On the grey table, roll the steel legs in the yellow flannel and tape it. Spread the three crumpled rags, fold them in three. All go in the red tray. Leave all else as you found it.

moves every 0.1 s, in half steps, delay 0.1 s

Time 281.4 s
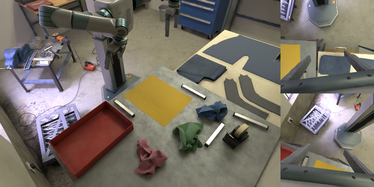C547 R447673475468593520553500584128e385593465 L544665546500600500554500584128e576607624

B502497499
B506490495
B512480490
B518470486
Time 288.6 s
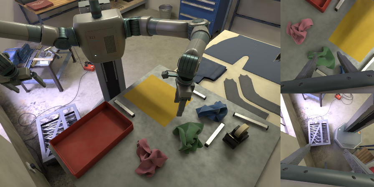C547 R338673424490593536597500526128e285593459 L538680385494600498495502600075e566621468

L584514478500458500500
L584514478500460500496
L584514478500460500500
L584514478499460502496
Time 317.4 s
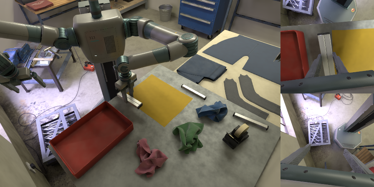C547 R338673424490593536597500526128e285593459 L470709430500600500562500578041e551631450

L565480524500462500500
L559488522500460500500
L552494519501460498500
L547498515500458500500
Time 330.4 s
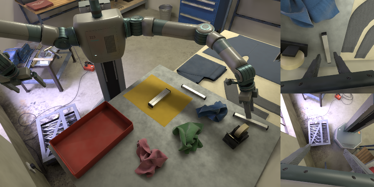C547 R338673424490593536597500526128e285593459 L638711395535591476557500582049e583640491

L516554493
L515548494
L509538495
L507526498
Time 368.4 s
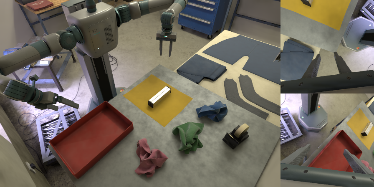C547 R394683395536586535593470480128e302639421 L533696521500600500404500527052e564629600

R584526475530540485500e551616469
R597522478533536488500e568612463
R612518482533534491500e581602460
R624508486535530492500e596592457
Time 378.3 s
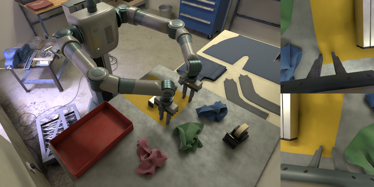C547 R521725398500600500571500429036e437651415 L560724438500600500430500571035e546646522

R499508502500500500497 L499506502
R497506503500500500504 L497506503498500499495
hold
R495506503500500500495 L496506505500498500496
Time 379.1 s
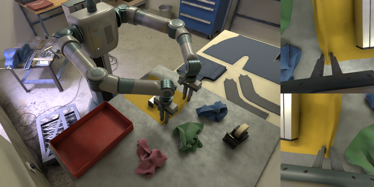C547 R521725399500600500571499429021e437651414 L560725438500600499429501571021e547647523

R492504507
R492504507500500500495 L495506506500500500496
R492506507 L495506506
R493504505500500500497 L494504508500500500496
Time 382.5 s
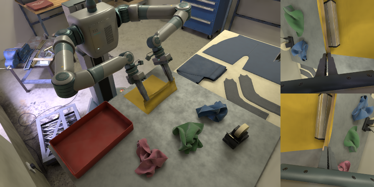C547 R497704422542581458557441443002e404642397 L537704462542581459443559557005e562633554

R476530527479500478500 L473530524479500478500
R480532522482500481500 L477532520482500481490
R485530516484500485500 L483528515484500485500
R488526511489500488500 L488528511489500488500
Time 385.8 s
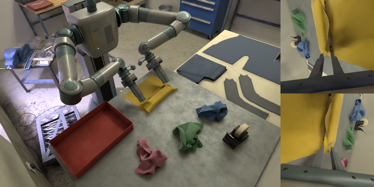C547 R490713429554565446546424454026e405656399 L530713469554565446454576546026e561647551

R472486529500500500507 L470486527501500498507
R473480527 L473478527e497486488
R476474524500500500503 L476472524500500500503
R478472521e509482502 L478472521
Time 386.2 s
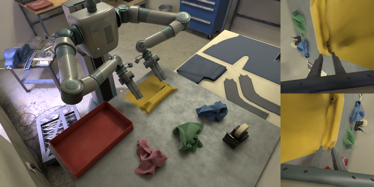C547 R486711433554565446546424454033e406655399 L526712473554565446454576546033e561647550

R481472518e510472503 L481474518
R485478516e510470500 L486478514
R488484511 L488484511
hold
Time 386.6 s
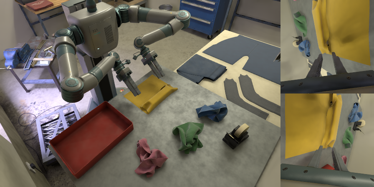C547 R483707437554565446546424454036e408651399 L523707476553565446454576546036e560644549

R496494505500500500503 L496494502501500498503
R499496502
hold
hold
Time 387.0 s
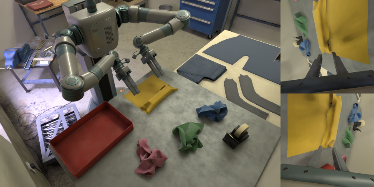C547 R482706437554565446546424454039e409650399 L522706477554565446454576546039e560644548

hold
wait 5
R500498500503500503500 L508496506503500505500
R505496497505500507506 L518490509510500510503
R511492493510500510500 L534484515516500518500
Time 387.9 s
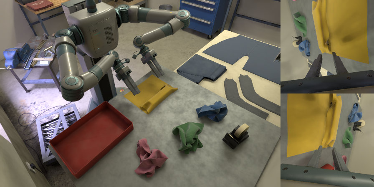C547 R482706437553566447546425454040e408650399 L523706477553566447453575547039e560643548

R515490491514500514504 L546480516522500523506
R519490489517500517500 L555476518526500528500
R520490488519500518505 L557474518527500530509
R520488488518500519500 L556474517527500530500
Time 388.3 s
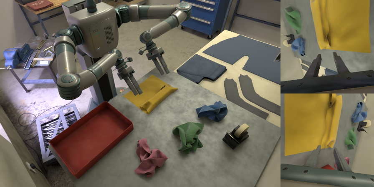C547 R485705435548574452552432448055e406646398 L531704479544579457444561556049e563636561

R517488488518500519505 L556474517527500530503
R517486488517500517500 L551476513527500530500e502468542
R517488488517500517504 L548480510527500530500e498472522
R517488488517500517500 L539488503527500530500
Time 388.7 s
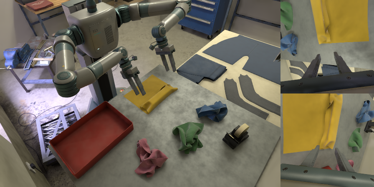C547 R489703433539583460559444441064e405641398 L540700482529591471436541565051e565629572

R517488488519500518505 L531496497527500530500
R520488491519500518500 L526502490527500530500
R522490492519500518503 L523506488527500530503
R527494498517500517500 L523506488529498528500
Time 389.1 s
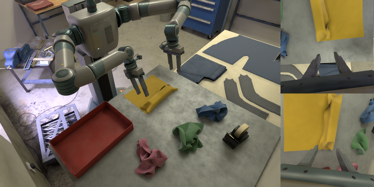C547 R492702431530590470564457436072e405638398 L546699481512598487431518570051e564627571

R529498505517500517503 L521506486529500528500
R534500512516500518500 L521504486529500528500
R537504517518500519503 L521506486529500528500
R541506523518500519500 L521504486529500528500
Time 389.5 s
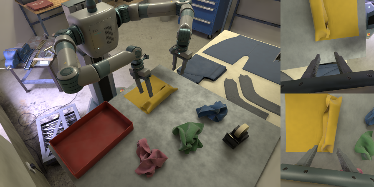C547 R497702432520596479567471432078e410637400 L550701478495600504429494571054e563629562

R544508525517500517503 L523504485529500528503
R546508526517500517500 L521502486529500528500
R544508528517500517500 L521502486527500527500
R541508525516500515500 L518502487526500526500
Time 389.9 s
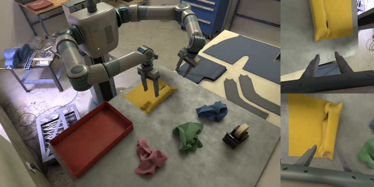C547 R505703435510599490570486430080e421638404 L554701476479595521432470567057e560632548

R537506522514500514503 L516502490522500523500e458516405
R529504518511500512500 L512500492519500518500e458512415
R520502513 L509498495513500513500e464504430
R510502510505500504500 L504496495
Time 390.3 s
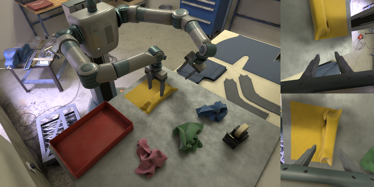C547 R511704439501600498570498429083e430640409 L557702474466588533438453562057e553635534

R503500505
hold
hold
hold
R497508500
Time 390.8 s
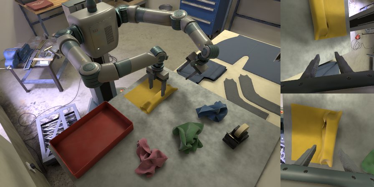C547 R512705439500600500570500429083e432640411 L558702473464587535439450561057e551635530

R497518500
R497534500 L497498503
R498544499
R498552499
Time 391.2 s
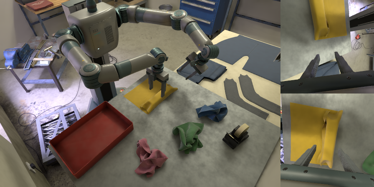C547 R512707439500600500570500429083e432642411 L558702473465587535439451561057e551635530

R498554499
R499552502
R499546502
R499536502
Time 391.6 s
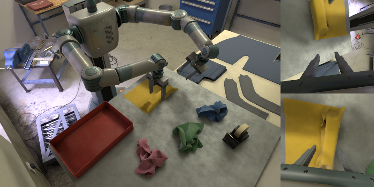C547 R513716439500600500570500429083e432647411 L558702473465587535439451561057e551635530

R497526500
R497514500
R497506500
hold
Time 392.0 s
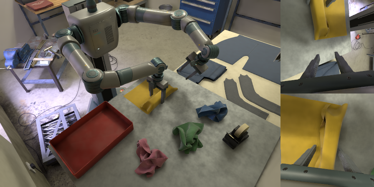C547 R513722439500600500570500429083e432650411 L558702473465587535439451561057e551635530

hold
hold
R501498498500500500487
R504498495500500500475
R506498492
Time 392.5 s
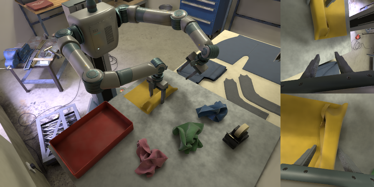C547 R513722439500600500570500429071e432650411 L558702473465587535438451561057e551635530

R506498492
hold
R501498498
hold
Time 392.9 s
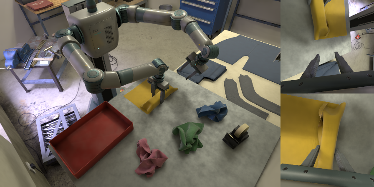C547 R514722438500600500570500429058e433650411 L558702473465587535439451561057e551635530

R499498502500500500491
hold
hold
hold
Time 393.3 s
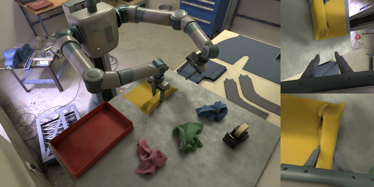C547 R514722438500600500570500429049e433650411 L558702473465587535439451561057e551635530

R497498500500500500490
hold
hold
R497498500500500500490
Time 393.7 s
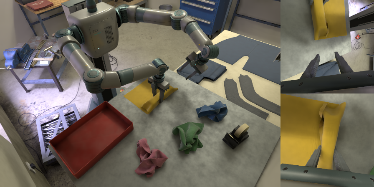C547 R514722438500600500570500429043e433650411 L558702473465587535439451561057e551635530

R497498500500500500490
R499498502500500500490
hold
R499498502
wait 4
R497496500
R497494500500500497500
R497492500497500495500
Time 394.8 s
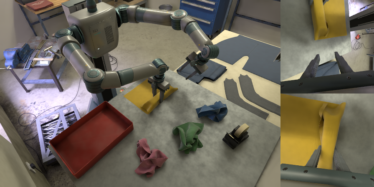C547 R514722438500600500570500429043e433650412 L558702473465587535439451561057e551635530

R497490500490500490500
R499490502486500486500
R499488502482498481500
R499488502479498478500e480484487
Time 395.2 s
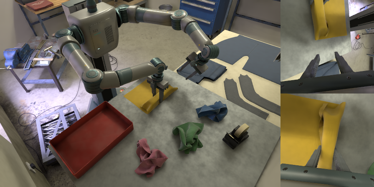C547 R514722437504600496570494429043e431650410 L558702473465587535439450561057e551635530

R498488499476500476500
R498486499476500476500
R497486500477500474500
R497486503477500474500
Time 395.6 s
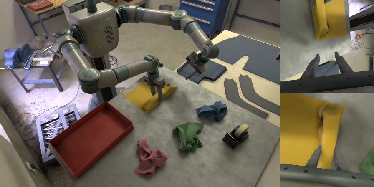C547 R514721437517597482569476431043e428647408 L558702473465587535439451561057e551635530

R497486503476500473500
R499488502474500474500
R499488502474500474500
R499488502474500474500
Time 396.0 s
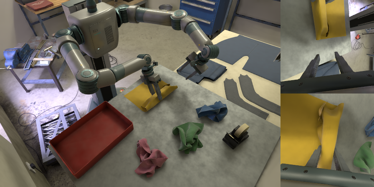C547 R514719437531590469564456437043e426647407 L558702473465587535439451561057e551635530

R497488503476500473500
R496488502476500473500
R497488503477500474500
R499488502474500474500
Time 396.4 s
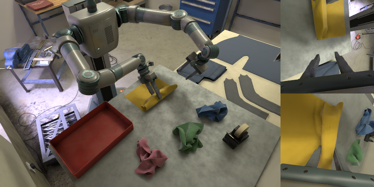C547 R514718437544579456556438444043e426649407 L558702473465587535439451561057e551635530

R499488502474500474500
R497490503477500474500
R497490503479500475500
R497492503481500479500e514510508
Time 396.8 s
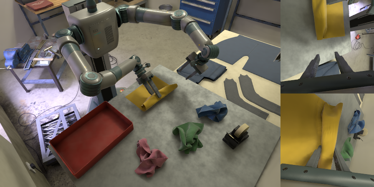C547 R514717437554565446546424455043e428652408 L558702473465587535439451561057e551635530

R496492502484500482500e517498511
R497492500487500487500e518488512
R497492503490500490500e517488511
Re511490506
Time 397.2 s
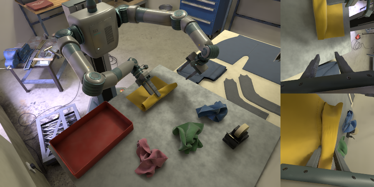C547 R514716437560553440538415463043e431653410 L558702473465587535439451561057e551635530

hold
hold
hold
L488498493
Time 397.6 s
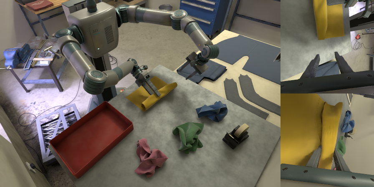C547 R514716438561550439536414465043e432652411 L558702473465587535439450561057e551635530

R497496500500500497500 L480498484
L465498470
R497496500 L456498462
L447498455
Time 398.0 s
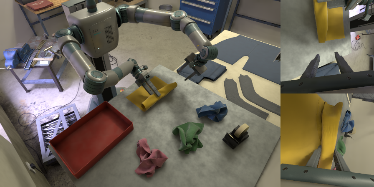C547 R514716437561550439536413465043e432652411 L555702470465587535438451561057e550635528

L446498452
L446498452
L446498452
L446498452500500500500
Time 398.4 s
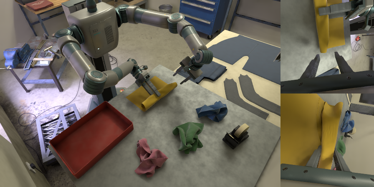C547 R514716437561550439535413465043e432652411 L546702462465587535439450561057e546636521

L446498452500500500503
L446498452
L446498452
L448498453
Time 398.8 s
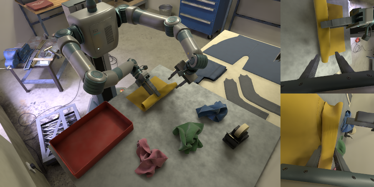C547 R514716437561550439535413465043e432652411 L538702453465587535439450561060e539637513

L447498455
L447500457
L449506462500502500500
L454516474
